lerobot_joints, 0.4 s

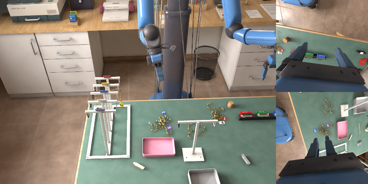R joints -3 10 117 10 -106 95, 530 -154 224, 33 19 -92, 94 1 34, 24. L joints 29 16 98 0 -114 -29, 464 432 155, 0 0 -100, 0 100 0, 94. Torso joints 758. Base. Camera 1586 -247 1055, -75 -2 -66, 1 100 -3
{"right_j1.pos": -2.9, "right_j2.pos": 9.9, "right_j3.pos": 116.7, "right_j4.pos": 10.4, "right_j5.pos": -106.1, "right_j6.pos": 95.0, "right_grip.pos": 26, "left_j1.pos": 29.4, "left_j2.pos": 16.0, "left_j3.pos": 97.8, "left_j4.pos": 0.0, "left_j5.pos": -113.8, "left_j6.pos": -29.4, "left_grip.pos": 100, "t1.pos": 758.1, "forward.pos": 0.0, "left.pos": 0.0, "turn_left.pos": 0.0}

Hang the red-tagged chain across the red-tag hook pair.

{"right_j1.pos": -16.5, "right_j2.pos": 12.7, "right_j3.pos": 106.1, "right_j4.pos": 4.8, "right_j5.pos": -105.9, "right_j6.pos": 106.8, "right_grip.pos": 26, "left_j1.pos": 29.4, "left_j2.pos": 16.0, "left_j3.pos": 97.8, "left_j4.pos": 0.0, "left_j5.pos": -113.8, "left_j6.pos": -29.4, "left_grip.pos": 100, "t1.pos": 758.1, "forward.pos": 0.1, "left.pos": -0.1, "turn_left.pos": 0.0}
